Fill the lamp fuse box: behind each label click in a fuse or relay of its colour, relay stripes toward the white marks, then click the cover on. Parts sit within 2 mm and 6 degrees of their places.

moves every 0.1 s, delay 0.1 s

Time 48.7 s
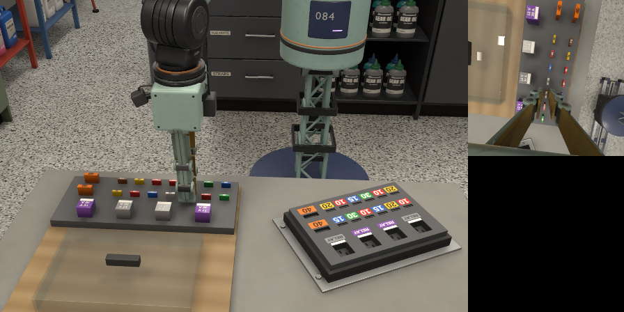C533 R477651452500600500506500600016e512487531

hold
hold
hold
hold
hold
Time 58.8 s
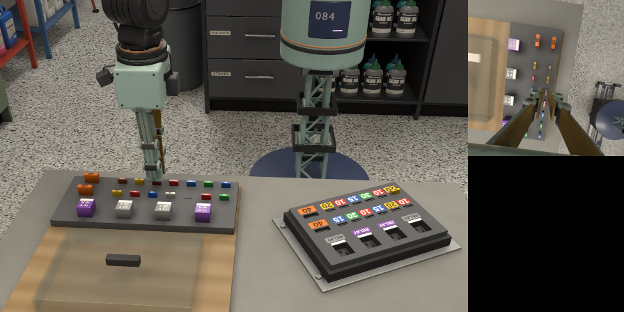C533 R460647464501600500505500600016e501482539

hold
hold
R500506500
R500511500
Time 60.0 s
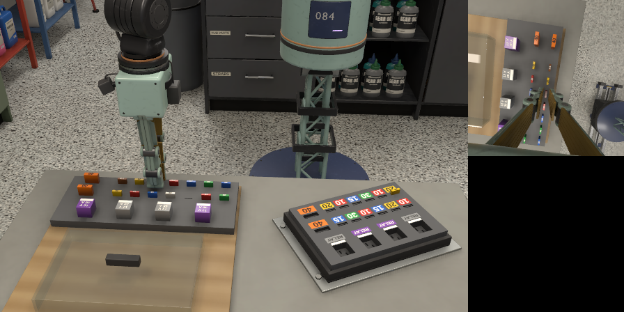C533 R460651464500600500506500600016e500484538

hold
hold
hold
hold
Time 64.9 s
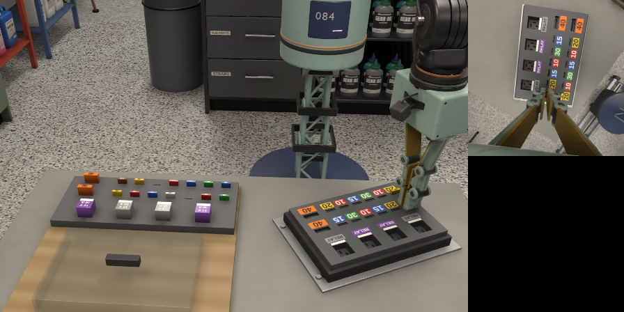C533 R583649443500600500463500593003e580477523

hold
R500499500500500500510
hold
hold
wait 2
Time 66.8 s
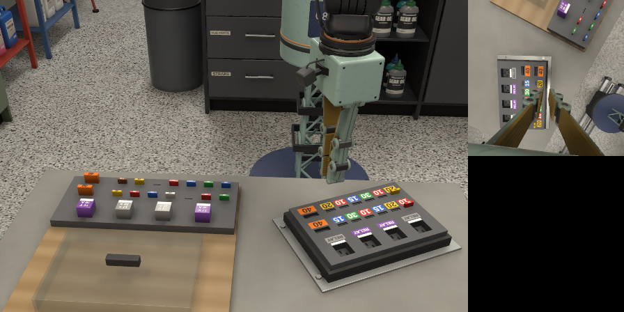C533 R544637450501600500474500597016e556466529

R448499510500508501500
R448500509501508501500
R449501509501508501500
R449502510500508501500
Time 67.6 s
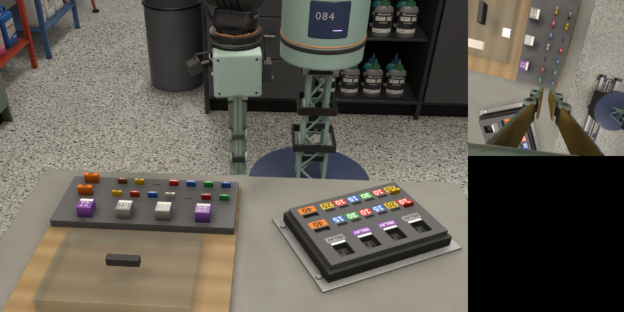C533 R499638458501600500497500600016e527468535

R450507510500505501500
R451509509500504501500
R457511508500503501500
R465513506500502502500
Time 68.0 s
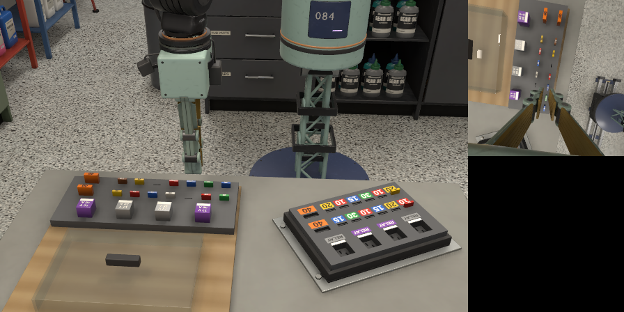C533 R477641462501600500504500600016e513473537

R477514504
R489511502
R497508501
R500504500
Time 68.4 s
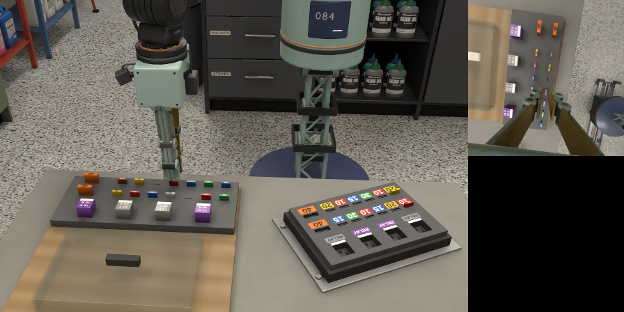C533 R468647463501600500506499600016e506478538

hold
hold
hold
R501506500
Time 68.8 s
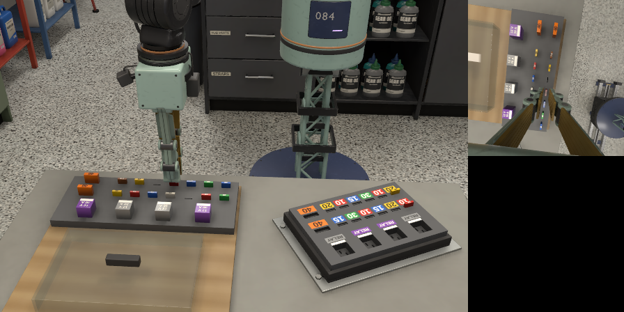C533 R468647463500600500506500600016e506479538

R500511500
R500511500
R500506500
R500503500
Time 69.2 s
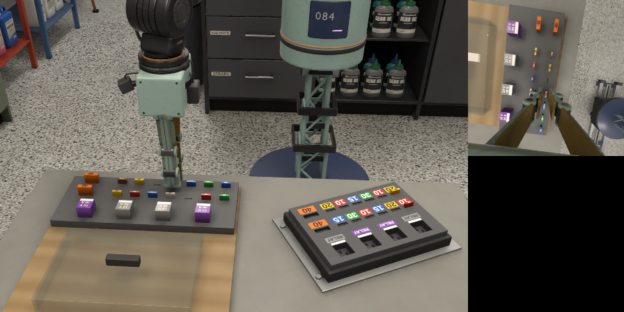C533 R468651463500600500506500600016e506481537

hold
hold
R500499500500500500484
hold
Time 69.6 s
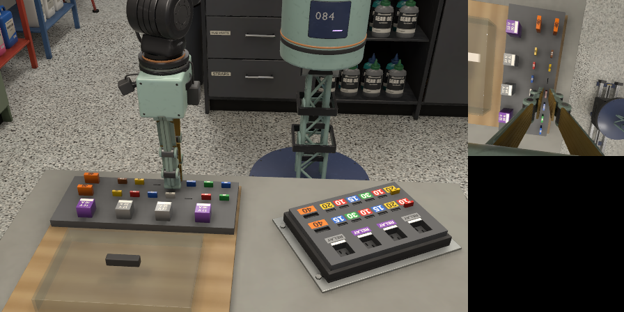C533 R468651463500600500506500600016e506482536

hold
hold
hold
hold
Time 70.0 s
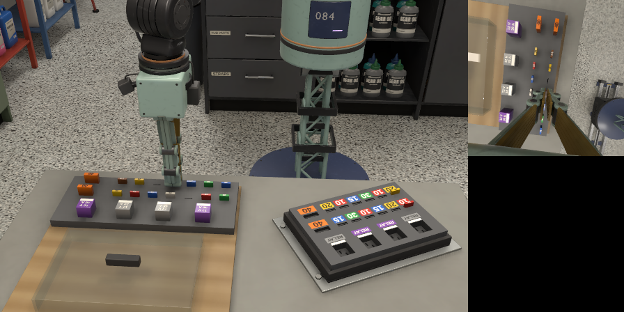C533 R468651463500600500506500600004e506482536

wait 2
R500491500
R503481500
R516475498
R530476495500499500500
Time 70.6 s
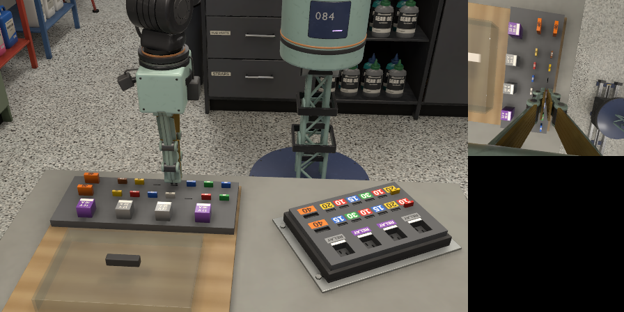C533 R470646463500600500506500600003e508476538

R542483494501497500500
R548487494501496499500
R552492493501495499500
R552493493501494499500
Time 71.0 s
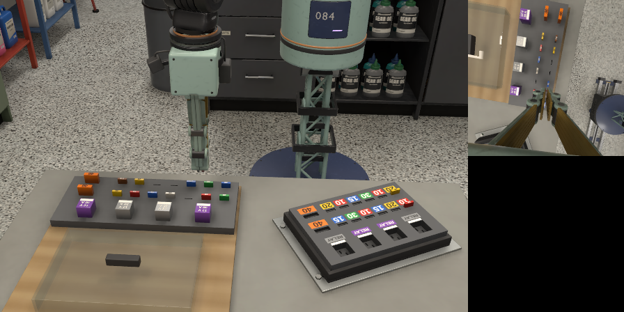C533 R485639461499600499502501600003e518469537

R552495493501493499500
R552496493500492499500
R552496493500492499500
R552497493500492498500
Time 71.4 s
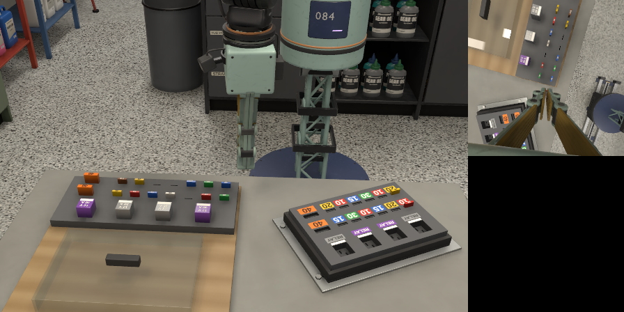C533 R508637459499600500492500600003e532465534

R552500493501491498500
R552500493501491499500
R552500493500492499500
R552501493500492499500
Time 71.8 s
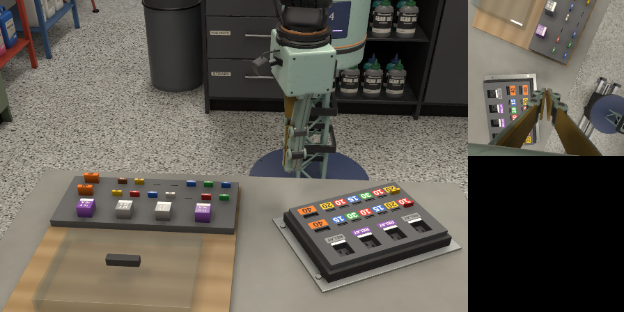C533 R531636456499600500479499598003e547463532

R552503493500493499500
R552505493500494499500
R551507493500494498500
R548509493499495498500
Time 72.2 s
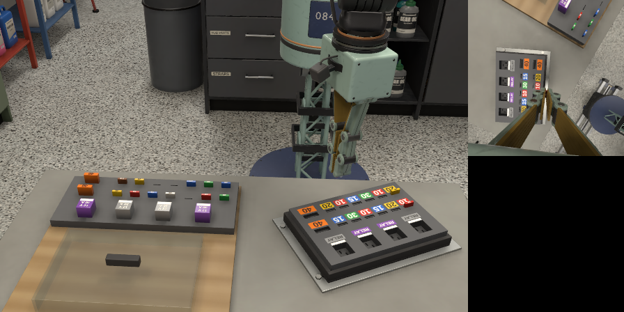C533 R553637453499600501468499595003e561464530

R539512494499497499500
R529513496499498499500
R517512498
R506510499
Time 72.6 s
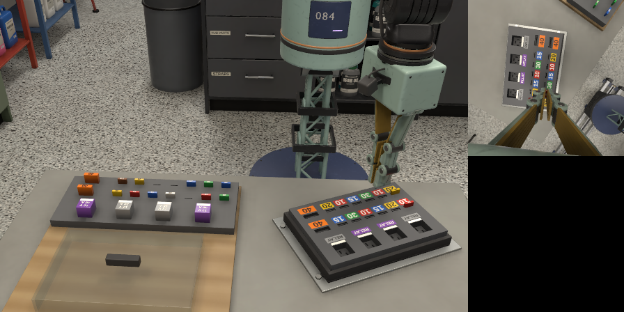C533 R571642451499600500463499593003e573467527

R501506500
hold
hold
hold
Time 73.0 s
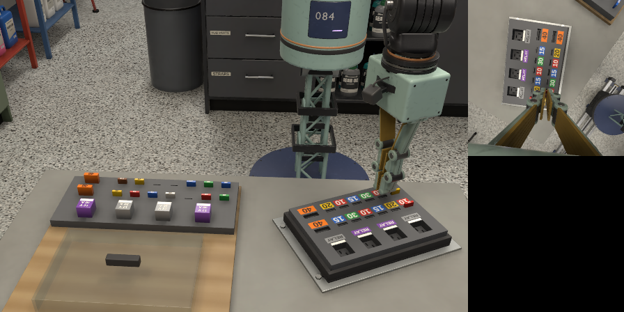C533 R573645450500600500463500593003e573469526

R499504500
R499507500
R499508500
R500506500
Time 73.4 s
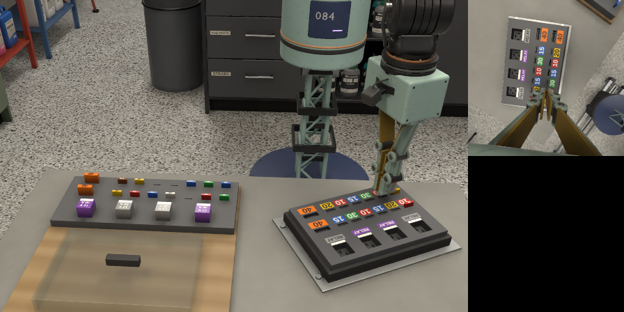C533 R573647450500600500463500593003e573471525

R500507500
R500510500
R500512500
R500514500
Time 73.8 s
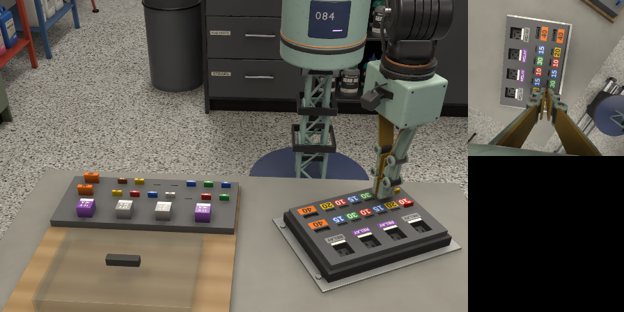C533 R572648450500600500463500593003e573472525

R500513500
R500512500
R500506500
R500500500
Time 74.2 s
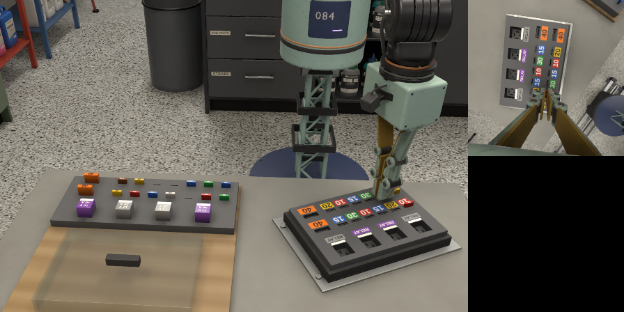C533 R572649450500600500463500593003e573472525

R500499500
hold
hold
R500499500500500500510
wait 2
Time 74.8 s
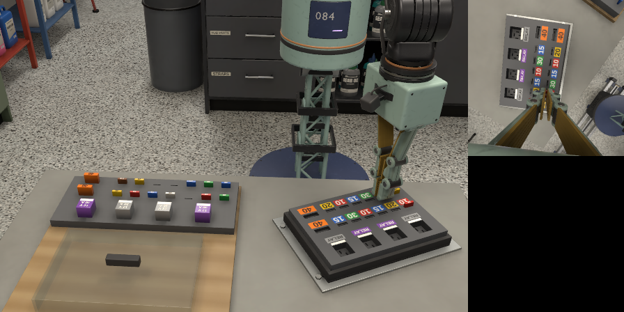C533 R572649450500600500463500593003e573472525

hold
hold
hold
R500496500
R500488500
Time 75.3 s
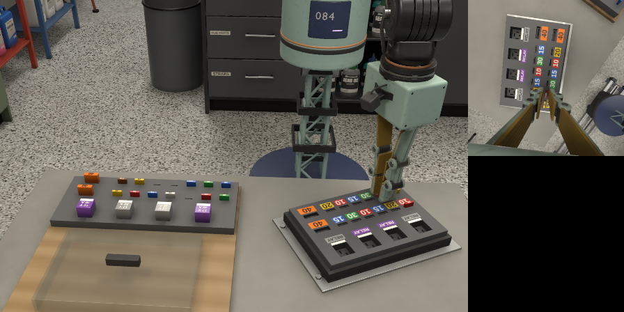C533 R572648450500600500463500593016e573471525

R491482501
R475480503501501500500
R459484505501502500500
R450489506500503500500
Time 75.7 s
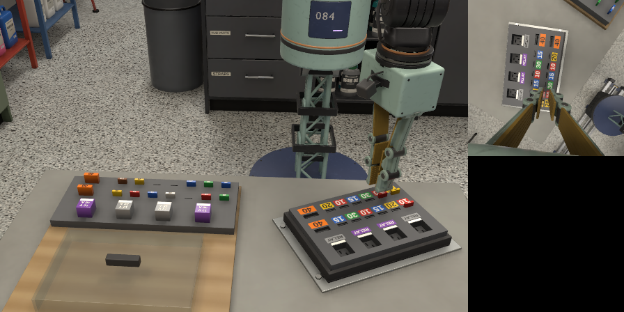C533 R568642451500600500463500593016e570467527

R447492507500504500500
R445495507501505500500
R445497507501506500500
R446498507500506501500
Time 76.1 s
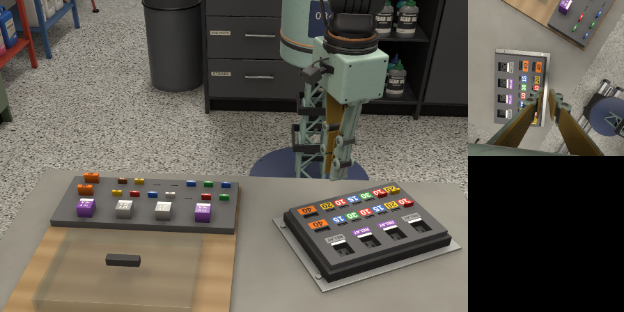C533 R545638454500600500469500595016e555464530

R446498507500506501500
R445498507500507501500
R445500507500508501500
R446500507500508501500
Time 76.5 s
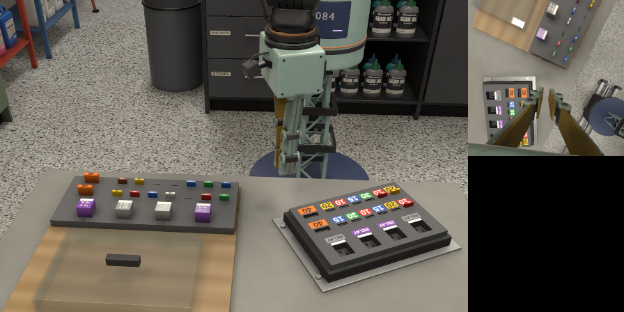C533 R521637456501600500478501598016e539464533

R445501507500508501500
R445501506500508501500
R446502507500507502500
R446503506500507502500
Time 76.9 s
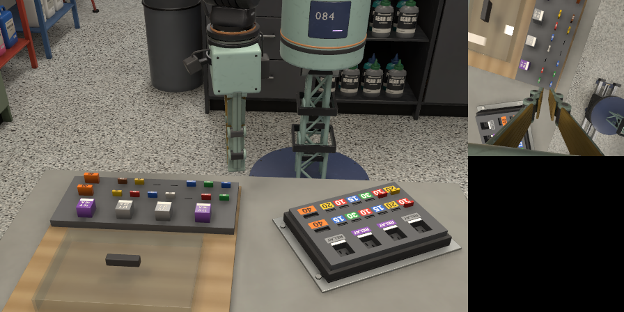C533 R494637459501600500492500600016e521468537

R446505507500507501500
R445506507500506501500
R446507507500505502500
R448509507500504502500
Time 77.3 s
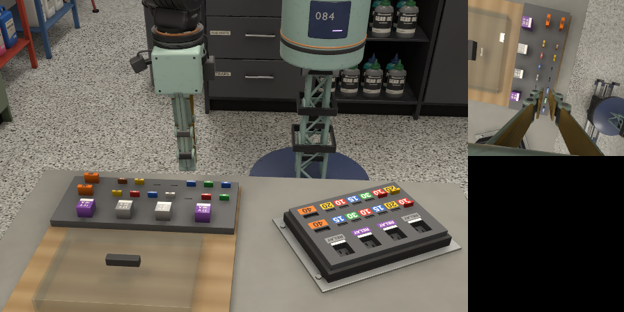C533 R474639462501600500500500600016e510473539

R454511506500503501500
R463513505499502501500
R475514503499501502500
R489512501
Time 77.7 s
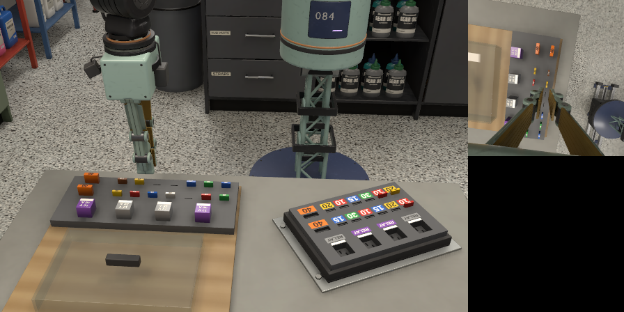C533 R454643464502600501505499600016e497482541

R497508500
hold
R500500500
hold
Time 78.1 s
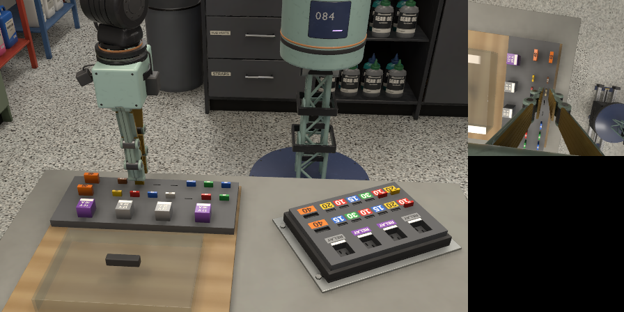C533 R450647465500600500506500600016e496485541

hold
hold
hold
R501500500
hold
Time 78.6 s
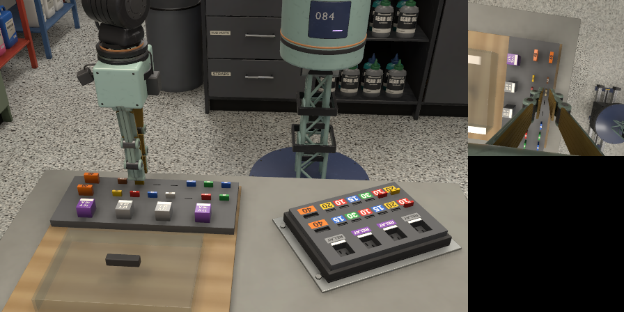C533 R450647464500600500506500600016e496484541

hold
hold
R500506500
R500511500
R500511500
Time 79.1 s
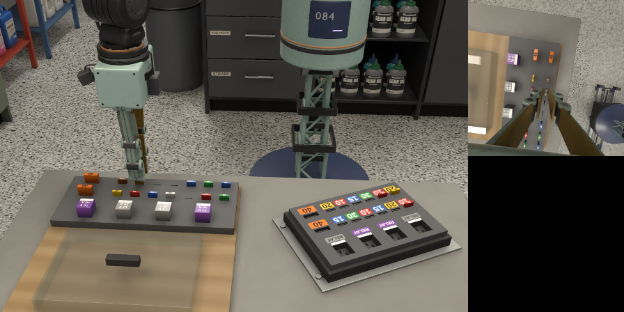C533 R451648465500600500506500600016e496485540

R500507500
hold
hold
hold
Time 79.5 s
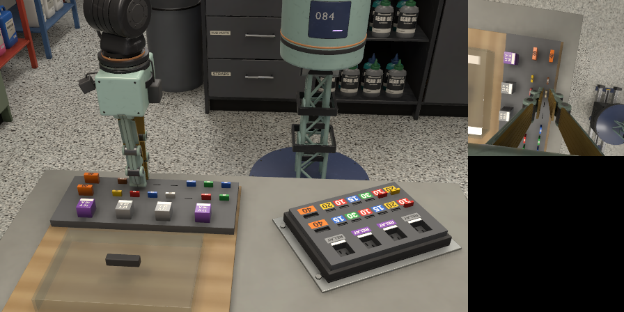C533 R451651464500600500506500600016e495487540

R500500500500500500484
hold
hold
hold
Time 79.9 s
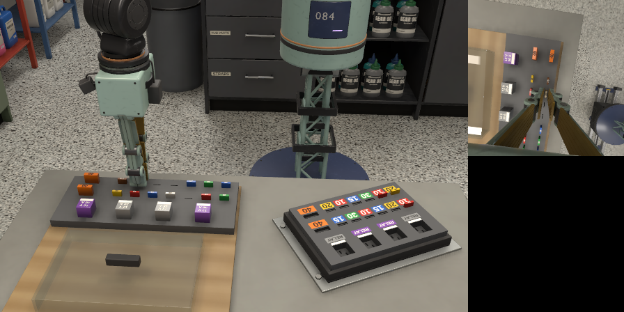C533 R451651464500600500506500600006e495487540

hold
hold
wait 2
R500490500
R503480499
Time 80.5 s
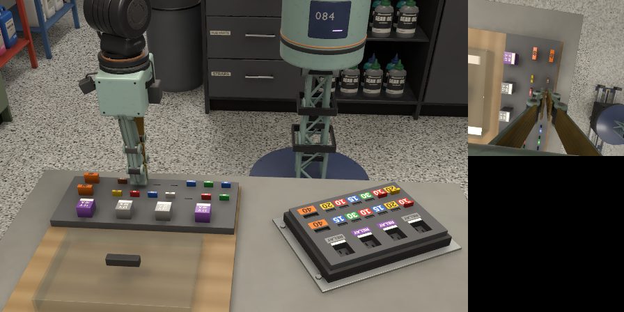C533 R451651465500600500506500600003e496486540

R516475497
R531479494
R543484491501498500500
R548488490501496500500
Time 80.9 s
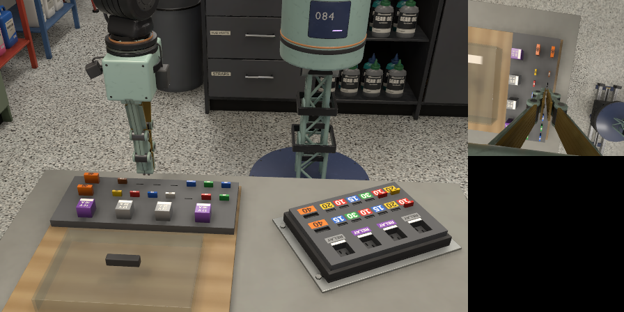C533 R460642463500600499505501600003e504476540

R551492490501496499500
R551494489501496499500
R551494490501495499500
R552496490500494499500
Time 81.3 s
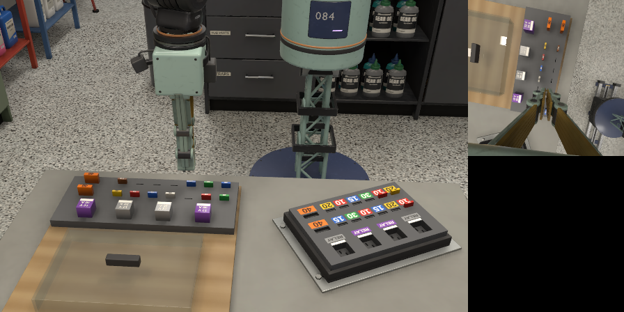C533 R479638459499600500500500600003e514472537

R552496489500493499500
R552496489500493498500
R551499490501493498500
R551499490500493499500
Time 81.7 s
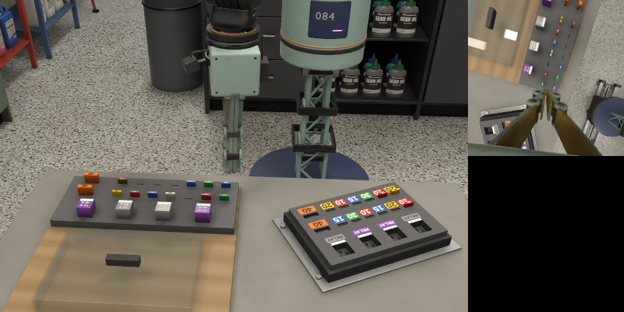C533 R504636454499600500489500599003e532468533

R552499490500493499500
R552499490500493499500
R551500489500493499500
R551501489500493499500
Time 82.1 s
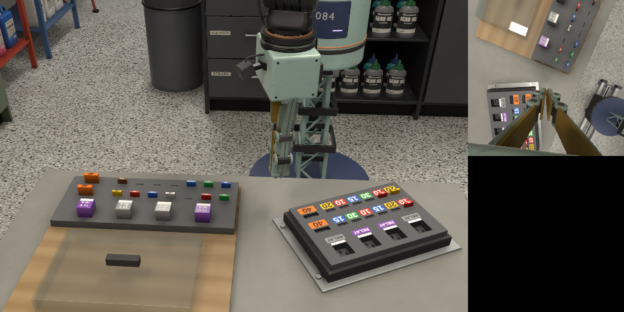C533 R524636451499600500480500598003e543467531

R552502489500494499500
R552503490500494499500
R552503490500494499500
R551505490499495498500
